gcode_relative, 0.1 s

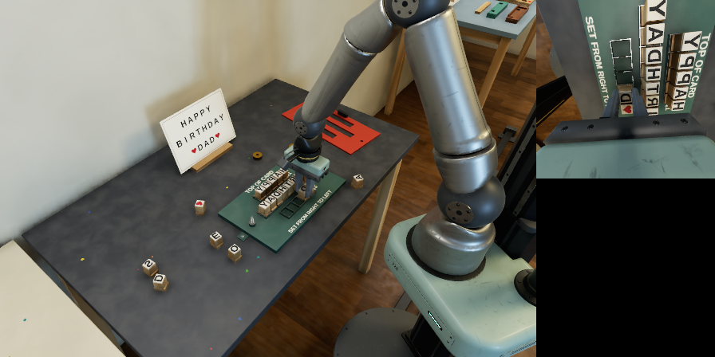R 227 -325 32, 0 0 -100, 50 -87 0, 21. Base. Camera 594 367 786, -26 -69 -68, -93 36 0

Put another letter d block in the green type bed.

G91 G1 X0.0 Y0.0 Z-0.4 A0.0 B0.0 C0.0 S33.9
